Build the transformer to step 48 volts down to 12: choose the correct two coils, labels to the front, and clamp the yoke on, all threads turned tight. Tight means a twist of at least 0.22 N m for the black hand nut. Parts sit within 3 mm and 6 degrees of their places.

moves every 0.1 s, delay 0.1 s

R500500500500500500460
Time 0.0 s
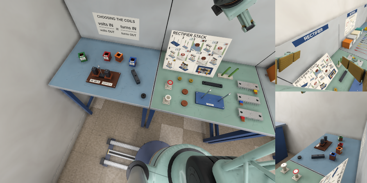C562 R611574394563551558547534419176e557438271

R495505500500500500460
R488514499500500500460
R479524498500502500460
R472531497499504500460
R466537497499506500460
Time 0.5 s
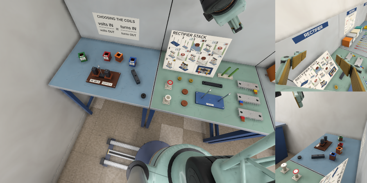C562 R603582393565551557545534418120e553441280

R463540496499510500460
R462541496498514500500
R461539497497517500500
R461536496497519501500
R462532496497520501500
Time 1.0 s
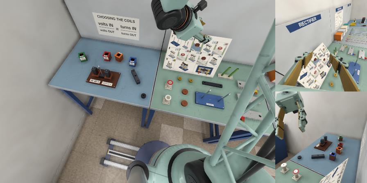C562 R586601391575552540527532409080e538451302

R463529496497520501500
R463528497497520502500
R462526497497520502500
R461524497497520502500
R460523498497520502500
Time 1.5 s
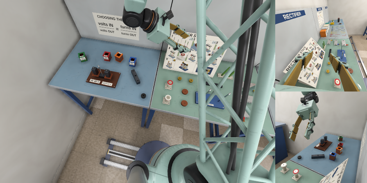C562 R566615389584554509492528404080e519467323

R459522498498520502500
R459520498498520502500
R458518498498520502500
R458517498498520502500
R457516498499520502500
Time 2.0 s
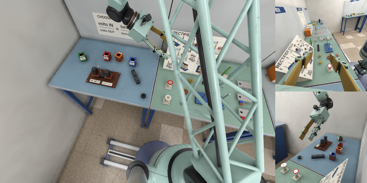C562 R544625387580555478459525412080e507484338

R456514499499520502500
R456512499498520503500
R456511499498521503500
R456511499498521503500
R455511500499521503500
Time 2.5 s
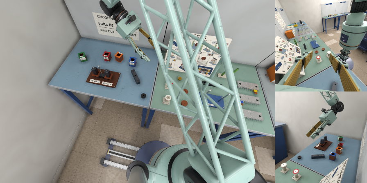C562 R518632386564556448428521434080e500503352

R455509501499521503500
R456508501499521503500
R456508502498521503500
R455508502498522503500
R454508504499522503500
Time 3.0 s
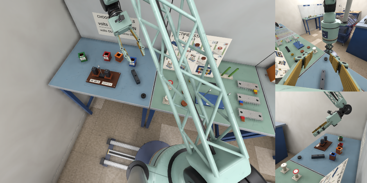C562 R496636386543557430410518459080e498514359

R454507504499522503500
R454506505499522504500
R455507506499522504500
R455506508500522504500
R455506509500522504500
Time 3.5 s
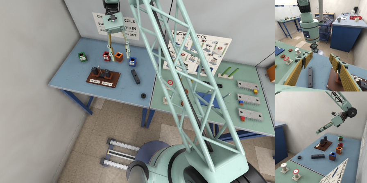C562 R472640388514557419401515493080e498525366

R456506510500522504500
R456506511500523504500
R455506513501523504500
R456507515501523504500
R457507517501522504500
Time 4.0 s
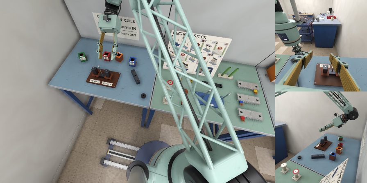C562 R448644392483557419405512528080e500531369

R458508519501522504500
R458508522502523504500
R461508524502523504500
R464508525503522504500
R469508525503520504500
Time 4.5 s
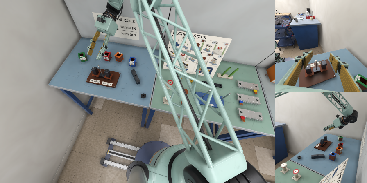C562 R426648402454555431420508560080e501533371

R475507523502517503500
R482505519502513502500
R488504514502510502500
R493502509502507501500
hold
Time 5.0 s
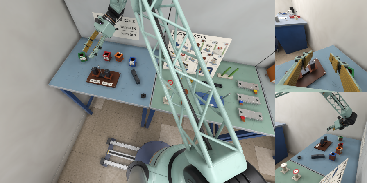C562 R415652410439554443435505575080e501534371

R500499503
hold
hold
hold
R494502506501504501500
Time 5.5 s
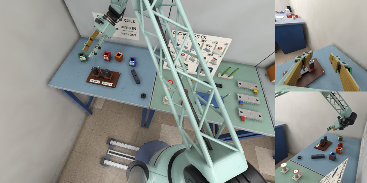C562 R415652411437555445436504577080e502532371

R488505512501508501500
R481509519501512501500
R476512526501514501500
R471516533501516502500
R468521540502517502500
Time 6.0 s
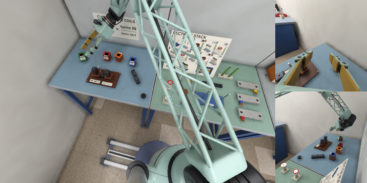C562 R406656420428554457450503587080e501534371

R468526542502516502500
R469527541502513502500
R473531536502509501500
R476531529502506501500
R481528520
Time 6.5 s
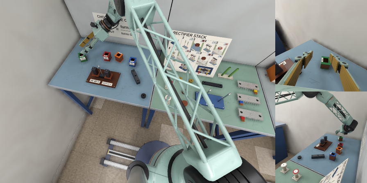C562 R391670439421554471466502594080e495552376

R486524512
R492518505
R495512502
R498506500
R499503500
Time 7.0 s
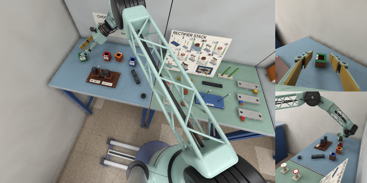C562 R385679444420553473469501595080e492567378

hold
hold
hold
R497508501
R494517501
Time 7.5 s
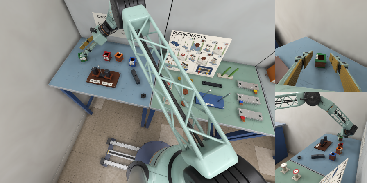C562 R385681444420554474469500595080e491567378

R491525500500499500500
R490526498
R490524498
R492520498
R495513499
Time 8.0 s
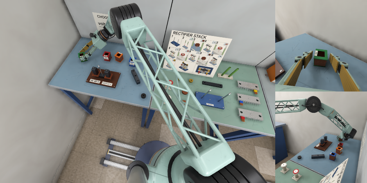C562 R381692443420554473468501595080e489578378

R498509499
R499505500501500500500
R499503500
hold
hold
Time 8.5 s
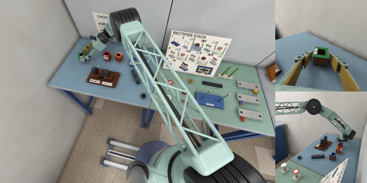C562 R379696443420554473468500595080e488583378

R500500500500500500462
hold
hold
hold
hold
hold
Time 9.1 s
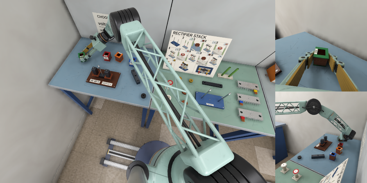C562 R379696443420554473468500595054e488583378

hold
hold
hold
hold
R502490498
R504479495
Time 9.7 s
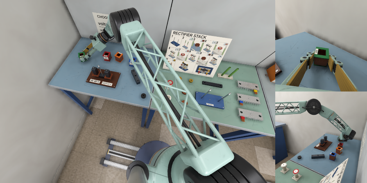C562 R379696443420554473468500595053e488583378

R510468488
R516465481500500499500
R522465476499503499500
R525465473499505498500
R528467472499506498500
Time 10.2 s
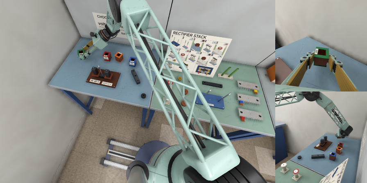C562 R387680435418553479474498597053e491558375

R531468471499506498500
R535469472498507499500
R538470472498508499500
R541472472498508499500
R541475471498508499500
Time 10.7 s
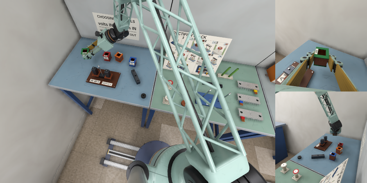C562 R405665420416554495493498600053e500523366

R541477471498509499500
R541478470498509499500
R541479467498509500500
R540482465498509500500
R537487466499508500500
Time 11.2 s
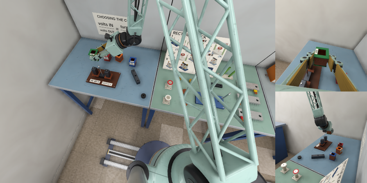C562 R428653404417554512513498599053e512500354

R532491468499506500500
R525498472498503500500
R520505477498501500500
R514511484
R508515491
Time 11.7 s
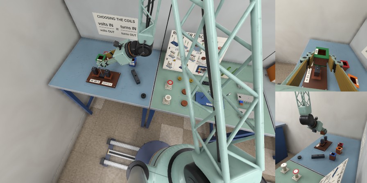C562 R443653389418554520524499597053e519491350

R504515495
R501511498
R501506499
R500503499
R500501500
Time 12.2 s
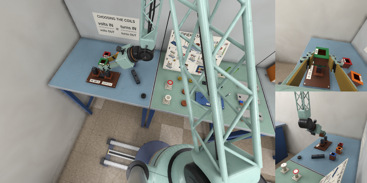C562 R444658387418554519522500597053e519496354

R500500500
hold
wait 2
R501503500
R501508500
R501513501500499501500
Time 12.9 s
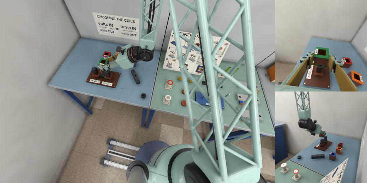C562 R444659387418554519522500597053e519496354

R501515501
R501515500
R501512499
R500509500
R500507500
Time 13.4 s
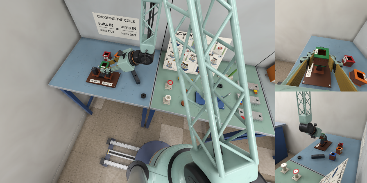C562 R445666387417553518521500598053e518504360

R500506500
R501505500
R501503500
hold
hold
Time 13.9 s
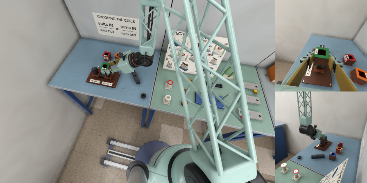C562 R445670388418554518521500598053e517507362

R501502500
R501505501499500499500
R501510501
R501514500
R501518500
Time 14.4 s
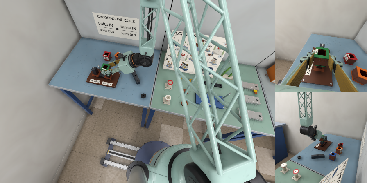C562 R445673388418554517521501598053e517509363

R501520500
R501518500
R501516500
R501512500500501499500
R501508500
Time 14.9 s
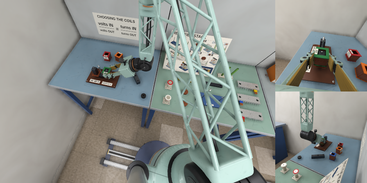C562 R445683388418554518521501598053e516518368

R501504500
R500503500
hold
hold
R500501500501500500518
hold
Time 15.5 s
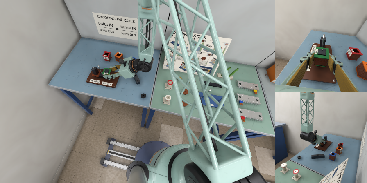C562 R445685388418555518522501598053e515520369

hold
hold
hold
hold
R505497499
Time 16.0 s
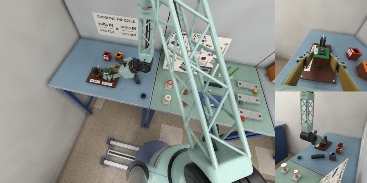C562 R445685388418554518522500598072e515521369

R514492497
R523485495500500500508
R528481493
R527480495499501499500
R524483500499503497500
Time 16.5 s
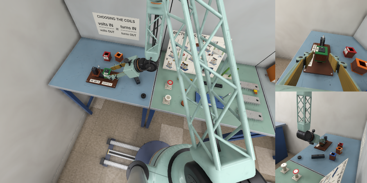C562 R455678386418555519523500597079e522515368

R519486511498505495500
R518491521498506493500
R517495533497508492500
R517499542497510492500
R514502549497512492500
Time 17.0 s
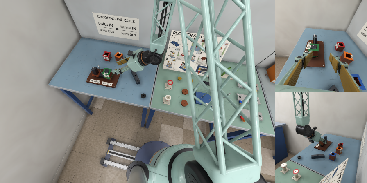C562 R465673396426563525533501594080e529503362

R512503552497514492500
R507504554498513493500
R501504554500510494500
R496506551500506496500
R492505546501504498500
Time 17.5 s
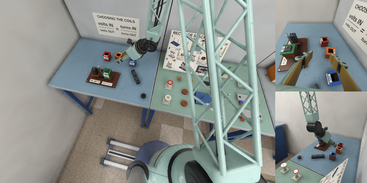C562 R469675423438571534549501587080e528502361

R492506538
R492507527
R493506518
R496505510
R497505505
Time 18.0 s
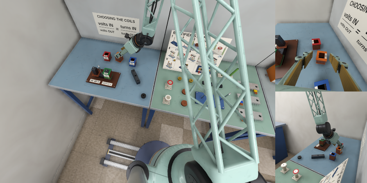C562 R465679438440572535551501586080e526508365

R498503502
hold
hold
hold
R498508502
